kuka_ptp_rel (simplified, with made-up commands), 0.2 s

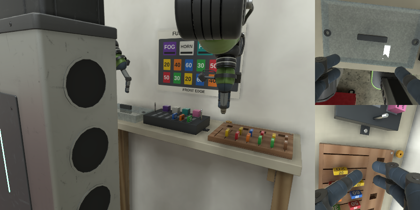R joints -10 -11 106 -3 -109 -4, 417 -165 960, 42 8 -90, 87 23 43, 14, tips 0 -16 145, 12 15 146, -12 15 146. L joints 27 -4 103 38 -112 72, 405 312 986, 4 1 -100, -1 -100 -1, 80, tips 0 50 145, 12 -48 147, -12 -48 147. Torso joints 834. Base. Camera -296 -344 1118, 83 52 -22, 54 -84 1

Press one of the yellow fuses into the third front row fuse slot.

R: PTP_REL {A1 0.14, A2 -0.41, A3 -0.58, A4 -11.91, A5 3.15, A6 -16.21}
R: GRIP(14.3)
L: GRIP(80.6)
